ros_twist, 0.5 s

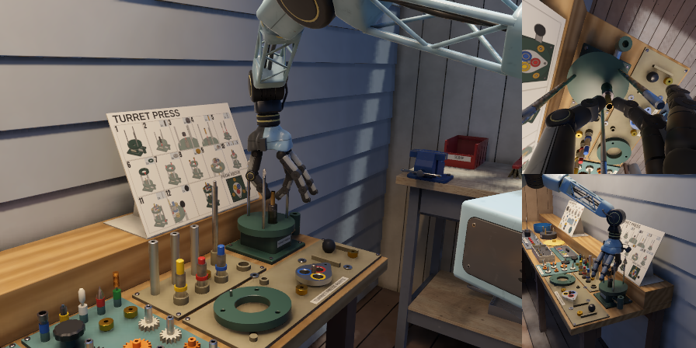R 896 16 158, -5 -6 -100, -71 -70 8, 9, tips 0 -17 176, 30 103 173, 0 15 178, -30 95 176. Camera -99 604 488, 85 -47 -24, -48 -88 2

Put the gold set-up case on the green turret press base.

twist: {linear: {x: 0.000, y: 0.000, z: 0.000}, angular: {x: 0.00, y: 0.00, z: 0.00}}
gripper: {position: 0.031}
thumb: {thumb_x: 0.000, thumb_y: -0.027, thumb_z: 0.001}
index: {index_x: 0.000, index_y: 0.029, index_z: -0.021}
middle: {middle_x: 0.000, middle_y: 0.027, middle_z: 0.002}
ring: {ring_x: 0.000, ring_y: 0.041, ring_z: -0.023}
